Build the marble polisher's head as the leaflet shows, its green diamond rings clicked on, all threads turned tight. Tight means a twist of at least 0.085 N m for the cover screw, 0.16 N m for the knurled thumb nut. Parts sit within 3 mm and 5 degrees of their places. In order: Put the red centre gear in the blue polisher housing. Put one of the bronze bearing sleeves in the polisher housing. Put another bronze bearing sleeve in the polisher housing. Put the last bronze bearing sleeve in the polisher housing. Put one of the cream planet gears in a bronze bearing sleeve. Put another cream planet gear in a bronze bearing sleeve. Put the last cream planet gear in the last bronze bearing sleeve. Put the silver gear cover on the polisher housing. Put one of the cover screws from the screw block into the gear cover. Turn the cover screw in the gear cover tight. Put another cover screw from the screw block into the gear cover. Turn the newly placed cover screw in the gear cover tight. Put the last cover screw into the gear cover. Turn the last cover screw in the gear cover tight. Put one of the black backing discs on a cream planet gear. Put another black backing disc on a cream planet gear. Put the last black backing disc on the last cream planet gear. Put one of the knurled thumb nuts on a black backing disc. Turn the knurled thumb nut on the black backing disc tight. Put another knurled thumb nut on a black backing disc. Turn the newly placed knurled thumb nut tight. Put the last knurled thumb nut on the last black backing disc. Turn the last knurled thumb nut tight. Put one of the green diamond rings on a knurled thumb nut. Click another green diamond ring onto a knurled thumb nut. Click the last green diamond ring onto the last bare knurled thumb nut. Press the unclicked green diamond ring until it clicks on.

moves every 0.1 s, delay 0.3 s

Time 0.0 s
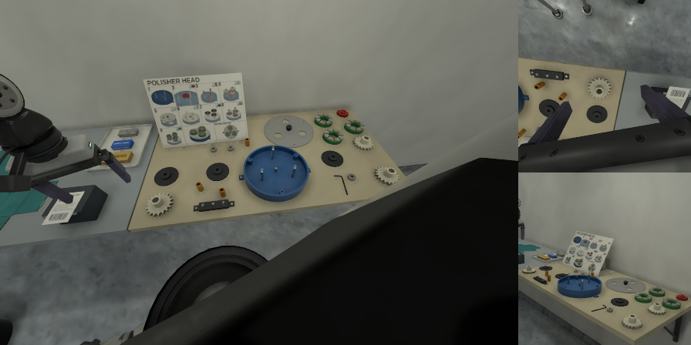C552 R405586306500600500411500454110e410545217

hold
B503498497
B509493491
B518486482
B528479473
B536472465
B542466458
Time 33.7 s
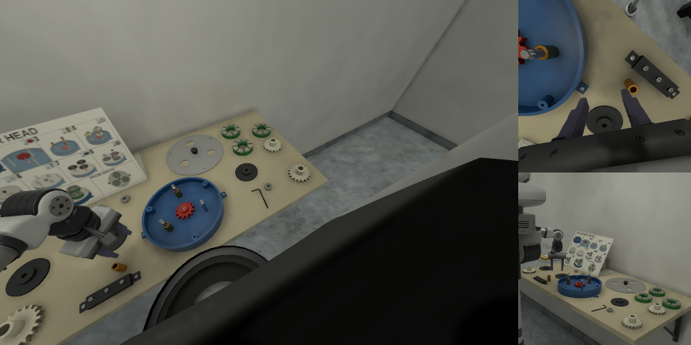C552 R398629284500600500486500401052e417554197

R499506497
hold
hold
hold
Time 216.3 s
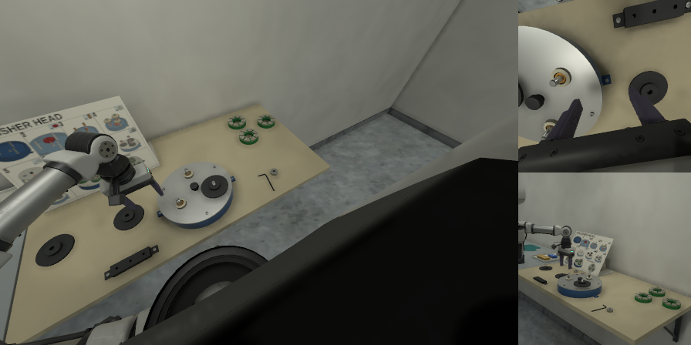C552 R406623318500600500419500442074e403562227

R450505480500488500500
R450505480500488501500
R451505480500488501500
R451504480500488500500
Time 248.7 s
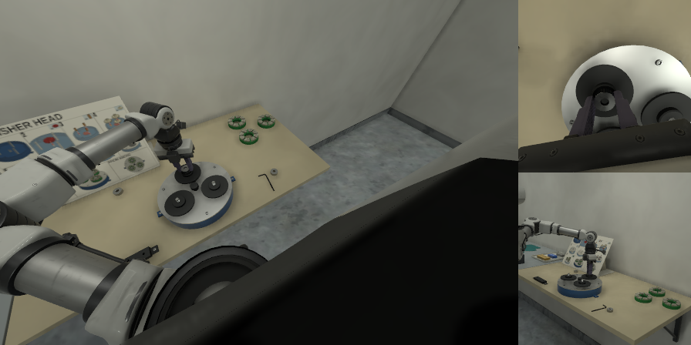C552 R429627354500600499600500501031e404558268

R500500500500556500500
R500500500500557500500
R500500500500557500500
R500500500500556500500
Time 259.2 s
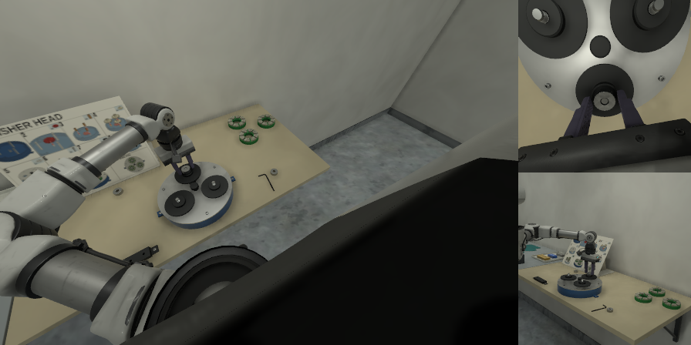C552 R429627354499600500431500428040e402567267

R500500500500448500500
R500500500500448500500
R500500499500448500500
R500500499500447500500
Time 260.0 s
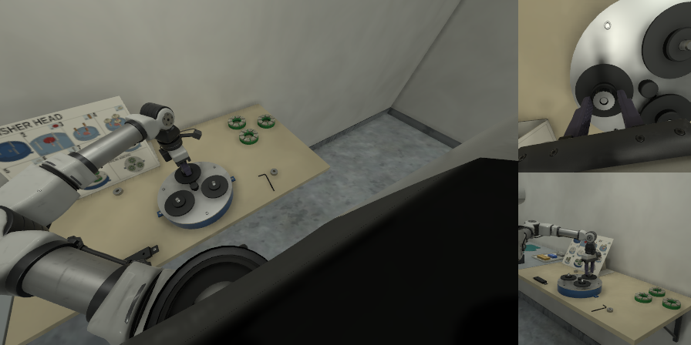C552 R429627354500600499570500429040e403562267

R500500500500448500500e500497498
R500500500500448500500
R500500500500448500500
R500500500500448500500
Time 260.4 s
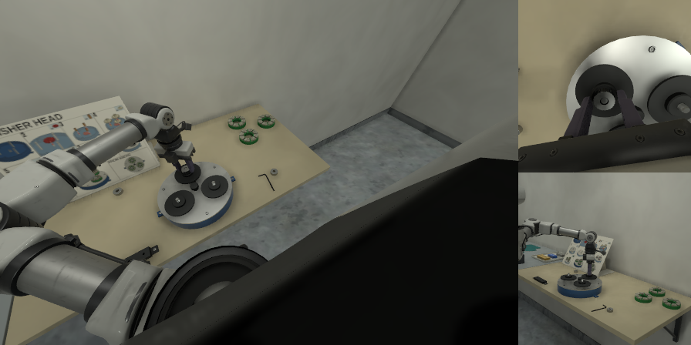C552 R429627354500600499600500497040e404559268

R500500500500448500500
R500500500500448500500
R500500500500448500500
R500500500500448500500
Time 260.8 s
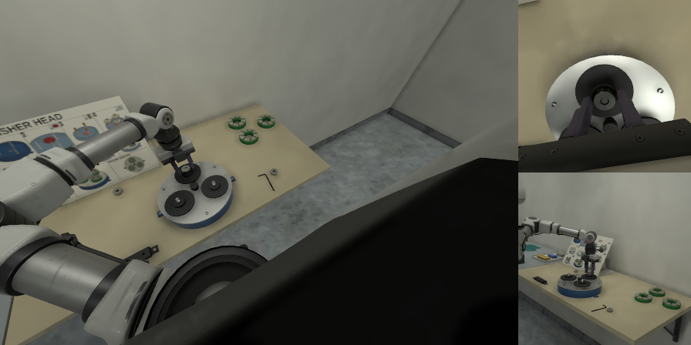C552 R429627354501600500574500567040e404557267

R500500500500451500500
R500500500500469500500
R500499500500488500500
hold
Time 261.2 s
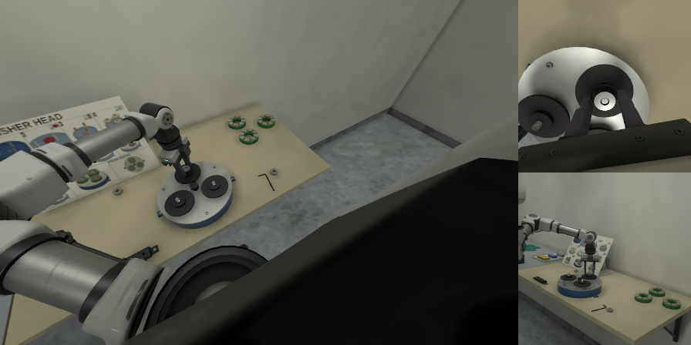C552 R429627354500600500507500600040e405553268

R500500500500500500460
hold
hold
hold
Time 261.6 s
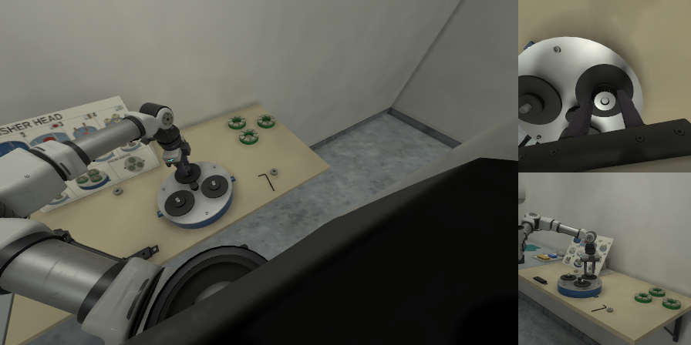C552 R429627354500600500488500599040e405551268

R500500499500504500500
R500500499500524500500
R500500499500544500500
R500500499500554500500
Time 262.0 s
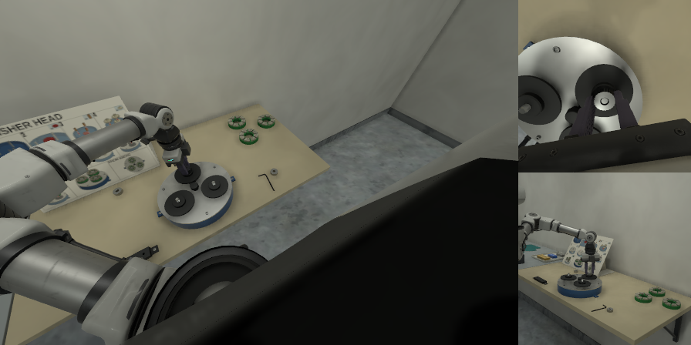C552 R429627354500600500489500599031e405551268

R500500499500557500500
R500500499500557500500
R500500499500557500500e497513499
R500500499500557500500
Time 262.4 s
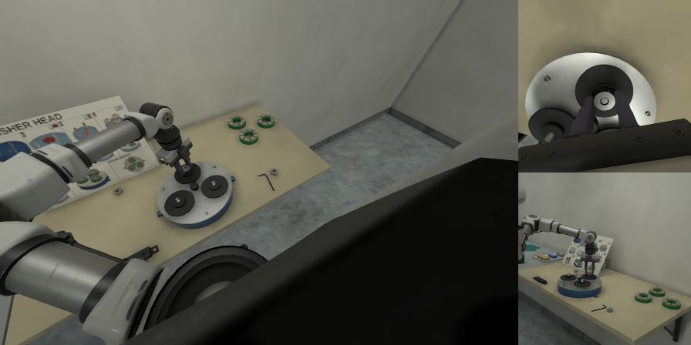C552 R429627354500600500549500587031e405554267

R500500499500557500500
R500500499500557500500
R500500500500557500500
R500500500500557500500
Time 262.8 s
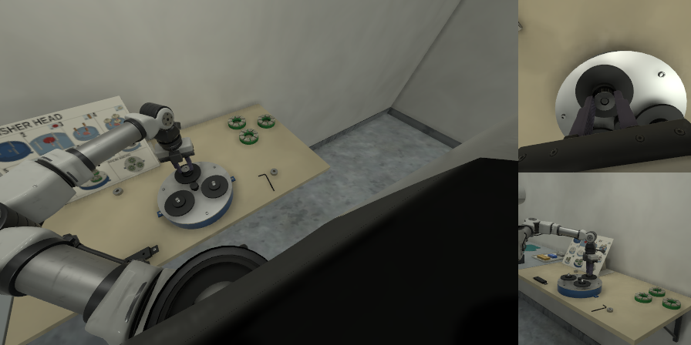C552 R429627354500600500597500523031e404559267

R500500500500557500500
R500500499500557500500
R500500499500557500500
R500500500500556500500
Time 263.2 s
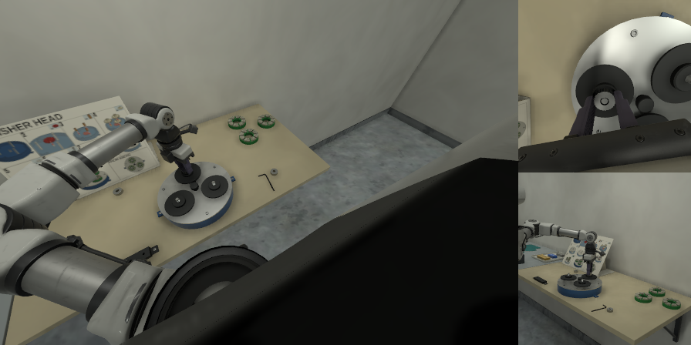C552 R429627354500600499582500443031e403562267

R500500500500556500500
R500500500500557500500
R500500500500558500500
R500500499500558500500
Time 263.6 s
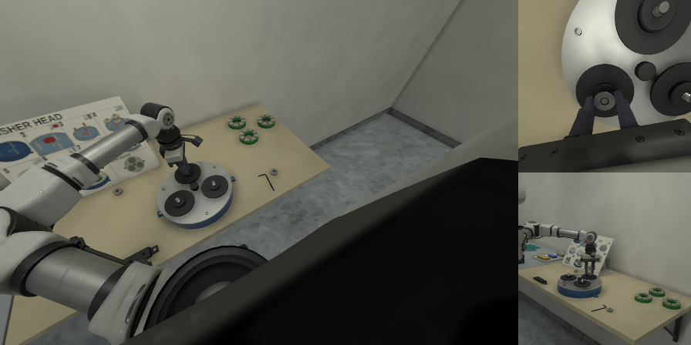C552 R429627354500600499514500401031e403564267

R501500499500559500500e499508499
R500500500500558500500
R500500500500558500500
R500500500500558500500
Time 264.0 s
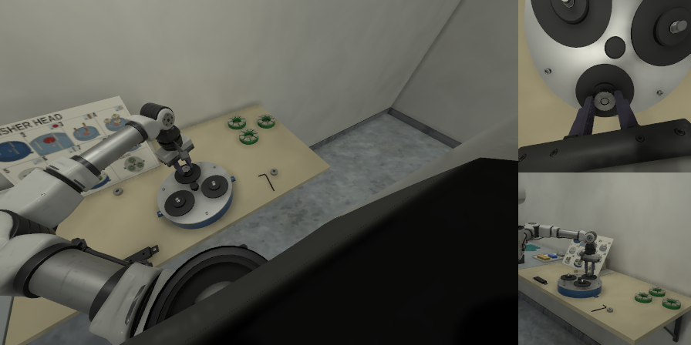C552 R429627354500600500436500423031e402566267

R500500500500554500500
R500500500500536500500
R500500500500514500500
hold
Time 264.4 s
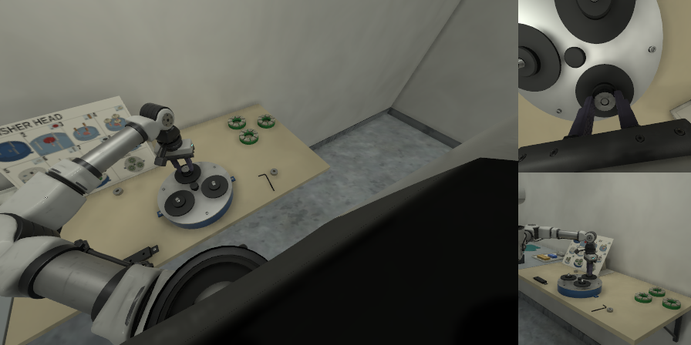C552 R429627354500600500400500493032e402568267

hold
hold
hold
R500501500
hold
hold
R500501500500501500510
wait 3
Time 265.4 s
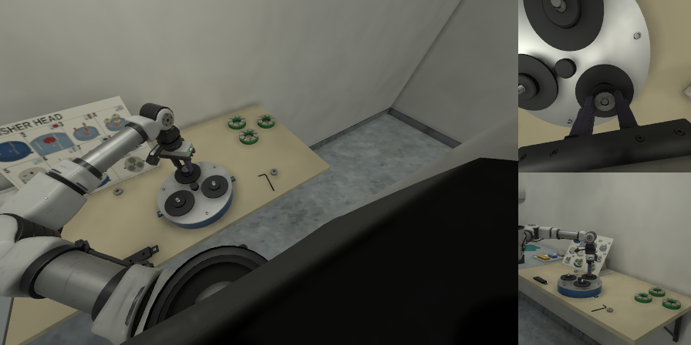C552 R429627354500600500401500514030e402568267

hold
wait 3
R499483500500499500500
R496467500500495500500
R486462498500483500500
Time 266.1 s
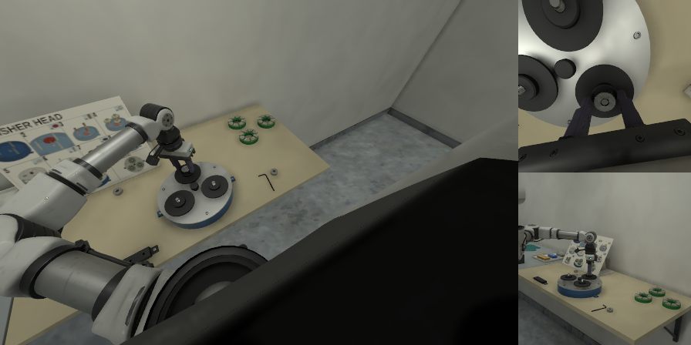C552 R429628354500600500401500515040e402569267

R476468496500471500520
R470480494500463500500
R469492494500461500500
R469501495500461500500
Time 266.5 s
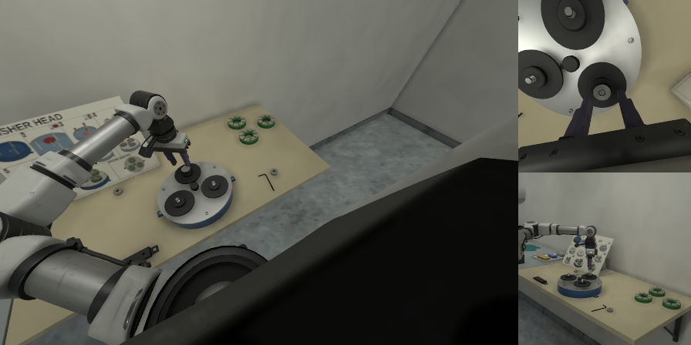C552 R427617354500600500400500504040e402563266

R469505495500461500500
R469507495500461500500
R468509494500461500500
R468510494500461500500
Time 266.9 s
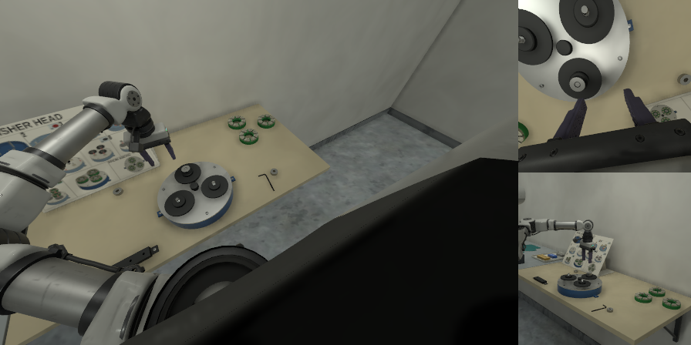C552 R414612351500600500413500450060e402559261

R469510495500461500500
R469511495500460501500
R469511495500460501500
R469510494500461500500
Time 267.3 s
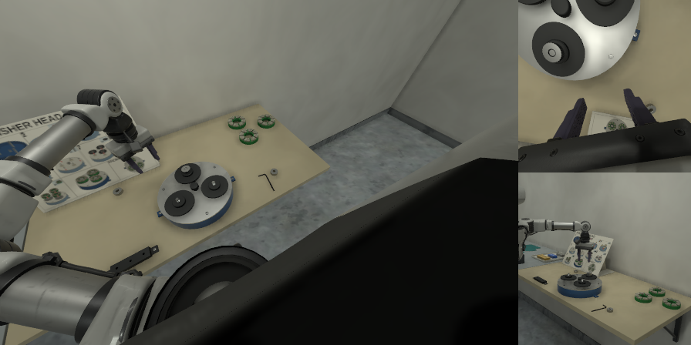C552 R400615349500600500455500411060e402559258

R469510494500461500500
R469511494500461500500
R469511495500461500500
R469511495500461500500
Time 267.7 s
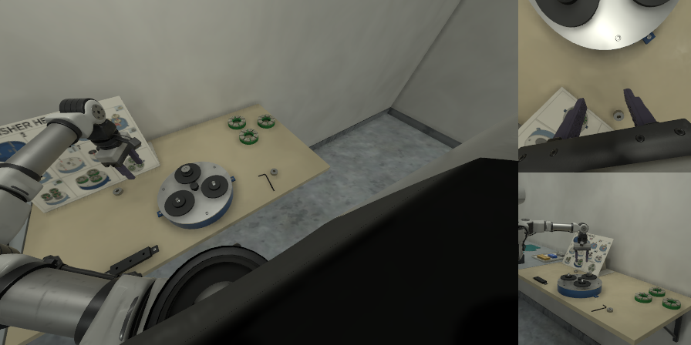C552 R389619347500600500505500400060e401561257

R469511495500461501500
R469512495500461501500
R470514495500462501500
R474515495500467500500
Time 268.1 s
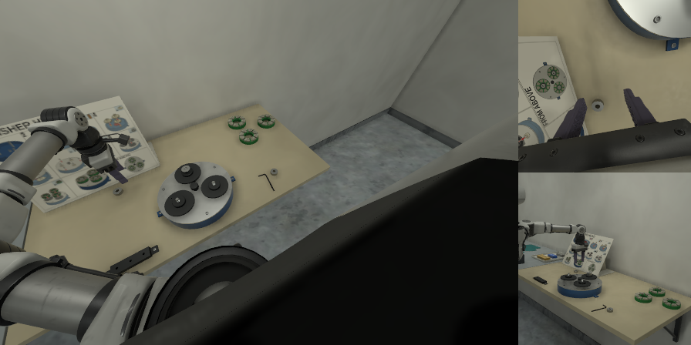C552 R374624345501600500565499424060e401563258

R479514496500474500500
R487511498500483501500
R493509499500491501500
R497506500
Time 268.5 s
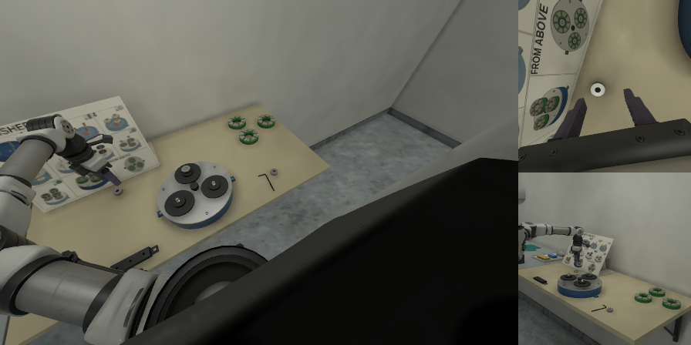C552 R361630343500600500595499468060e401566262

R499502500500499500500
hold
hold
hold
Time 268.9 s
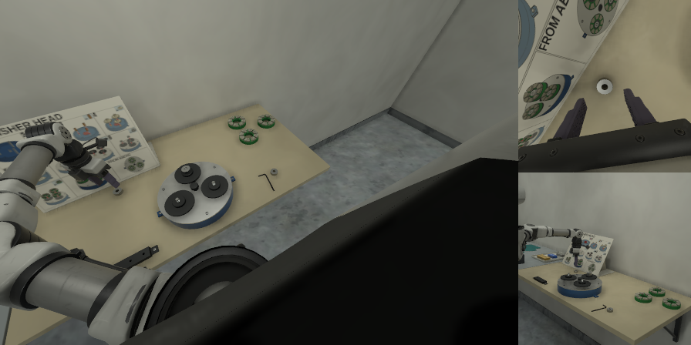C552 R357634342500600500599500485060e402568263

R501514500
R501527501
R501530501
R501524501
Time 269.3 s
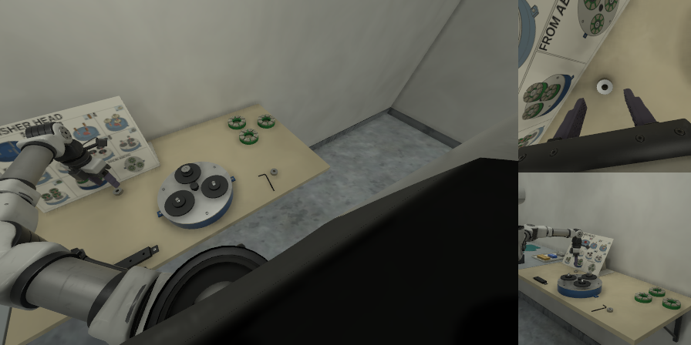C552 R357634342500600500599500485060e402568263

R500516500
R500511500
R500505500
hold
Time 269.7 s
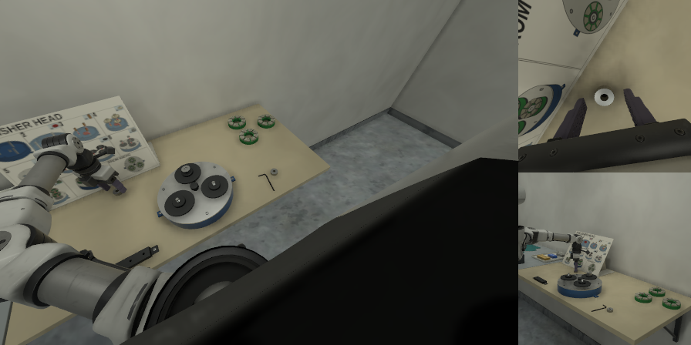C552 R358645342500600499599500485060e402574264

hold
R500500500500500500460
R500500500500500500460
R500500500500500500460
hold
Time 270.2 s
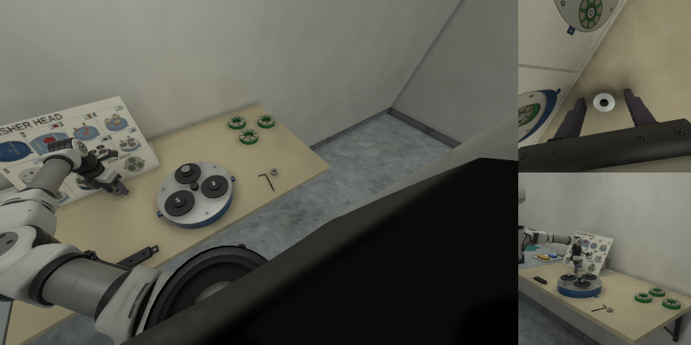C552 R358648343500600500599500485060e402575264

R500500500500500500460
R500500500500500500467
hold
hold
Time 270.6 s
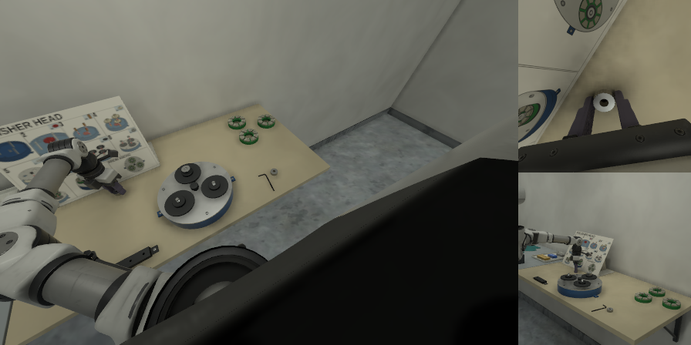C552 R358648343500600500599500485030e401575264

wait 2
R502483499500498500500
R507467498500493500500
R519461495500481500500
R530467491500470500500
R536475490500464500500
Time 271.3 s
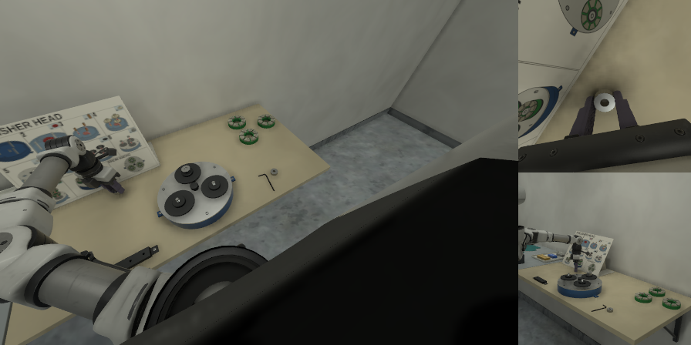C552 R358643342500600500599500488030e402574264

R538482489500461499500e500484475
R540487489500460499500e501486476
R540490489500461499500
R539492490500461499500
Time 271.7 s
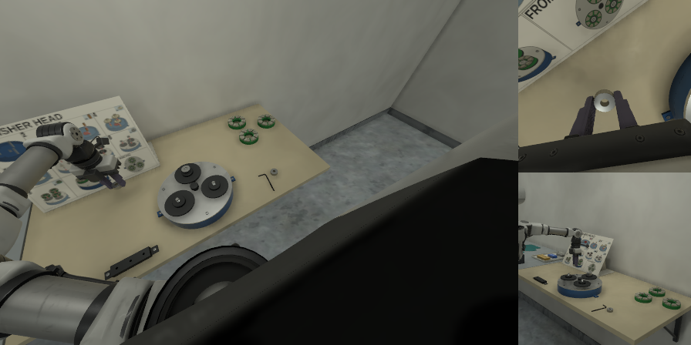C552 R371630339499600500595501531030e401564255

R539493489500461499500
R539493489500461500500
R539492489500461500500
R538492490500461499500
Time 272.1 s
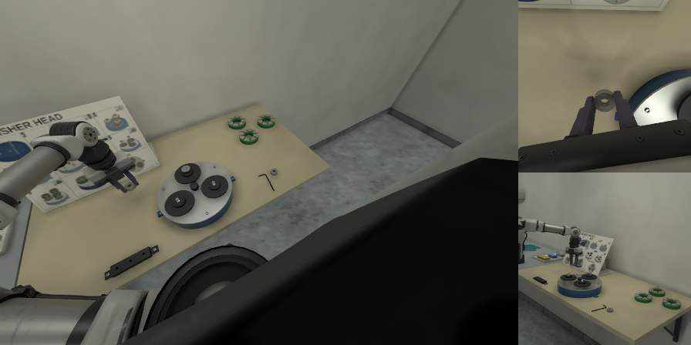C552 R387626334500600500562500578030e401557246

R539492489500460499500
R539493489500460499500e503493490
R539494489500461499500e501500490
R538495490500461499500e501500493
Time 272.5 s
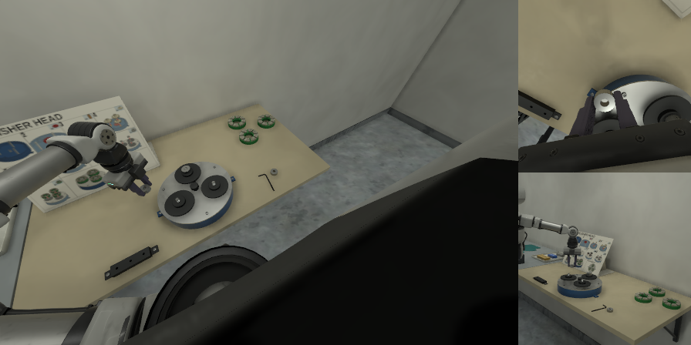C552 R404623329500600500510500600030e404549240

R537496490500462500500e500502495
R532499491499467500500e500500498
R525502493500474499500
R516505496500483499500
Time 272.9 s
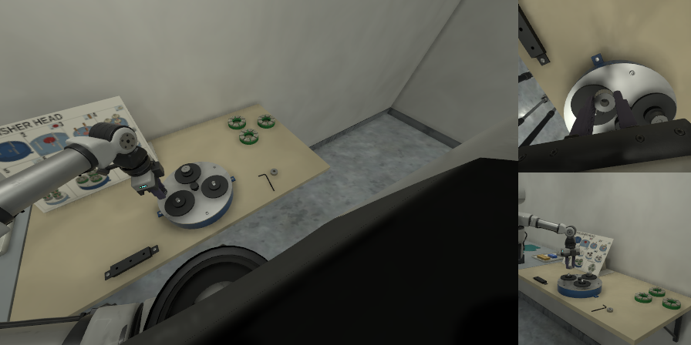C552 R421621324500600501454499589030e405547236

R509506497500490500500
R504504499
hold
hold
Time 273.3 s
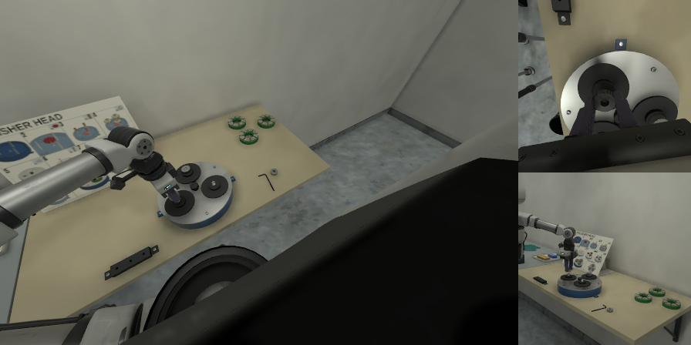C552 R430622322500600501427500569030e405546235

hold
R499502500
R498504500
R499506501
R500507501
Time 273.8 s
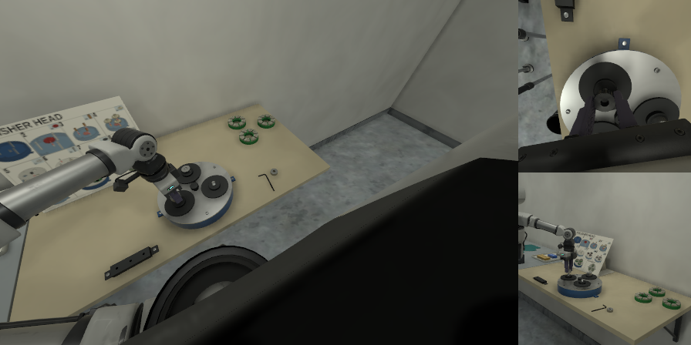C552 R431623321500600500426500567030e405546236

R500508500
R500507499
R500504500
hold
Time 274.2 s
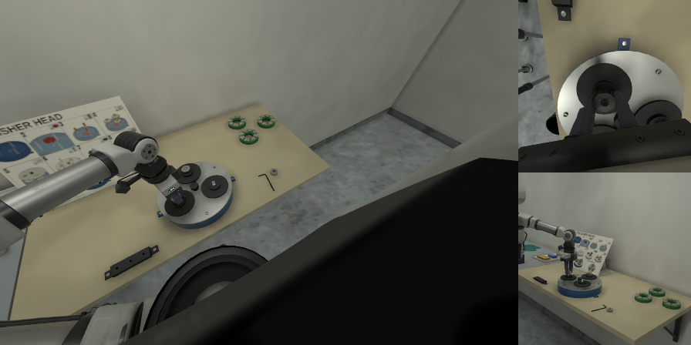C552 R430626322500600500426500567030e405547236

hold
R500501500500522500500
R500501500500545500500
R500501500500555500500
R500501500500556500500e496515499
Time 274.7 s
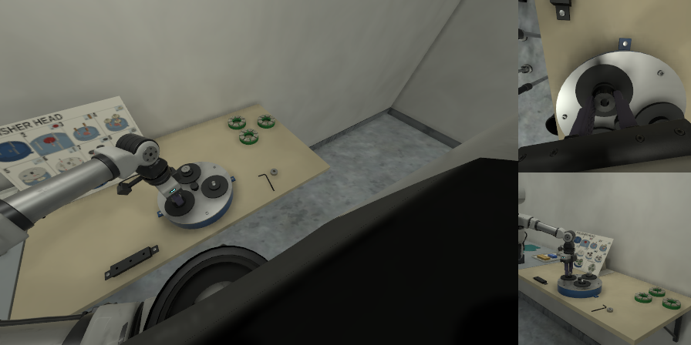C552 R430627322500600501426500567030e404547237

R500501500500556500500
R500501500500556500500
R500501500500556500500
R500501500500556500500
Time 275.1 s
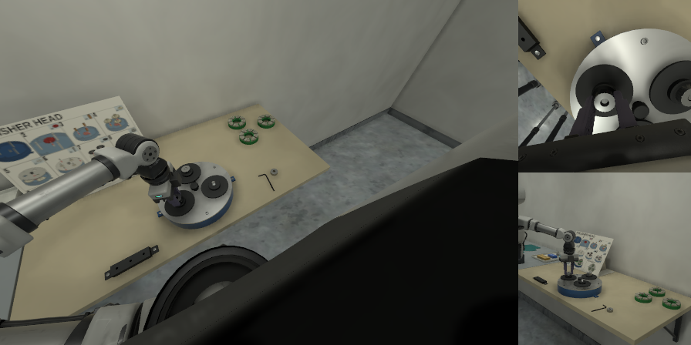C552 R430627322500600500489500599030e403552236

R500501500500556500500
R500501500500556500500e498511500
R500501500501556500500
R500501500501556500500
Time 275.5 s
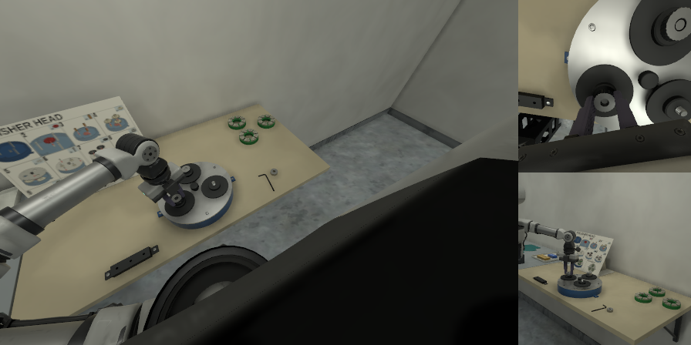C552 R430627322501600500564500577030e402556236

R500501500500556500500
R500501500500556500500
R500501500501556500500e499511499
R500501500501556500500
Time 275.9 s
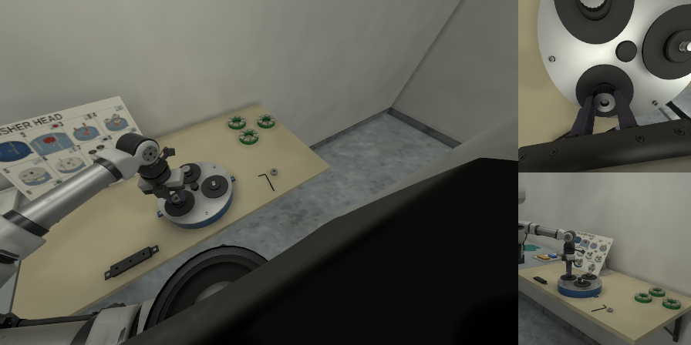C552 R430627322500600499600500506030e402560236

R500501500501555500500
R500501500500555500500
R500501500500556500500
R500501500501556500500
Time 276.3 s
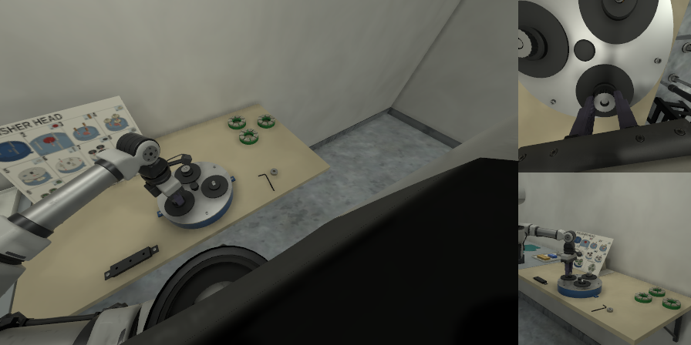C552 R430627322500600499572500431030e401563236

R500501500501555500500
R500501500501555500500e500509500
R500500500501555500500
R500500500501555500500
